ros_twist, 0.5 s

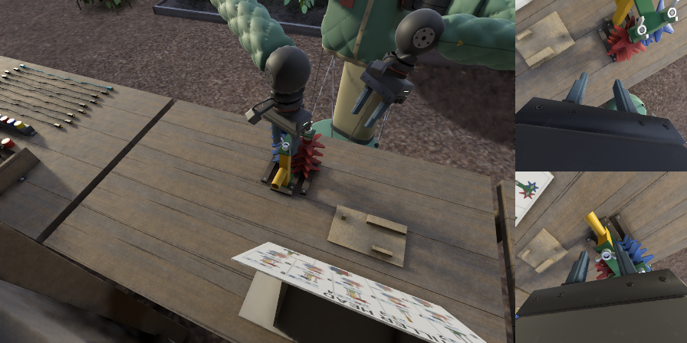R 815 235 196, 1 0 -100, -3 -100 0, 46. L 622 333 222, 35 -14 -93, -36 -93 1, 47. Camera 1178 543 698, -40 -47 -79, -71 70 -6

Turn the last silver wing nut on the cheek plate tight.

right_twist: {linear: {x: -0.065, y: 0.064, z: -0.002}, angular: {x: 0.01, y: 0.01, z: 0.42}}
right_gripper: {position: 0.047}
left_twist: {linear: {x: 0.001, y: -0.001, z: 0.000}, angular: {x: 0.00, y: 0.00, z: 0.00}}
left_gripper: {position: 0.047}
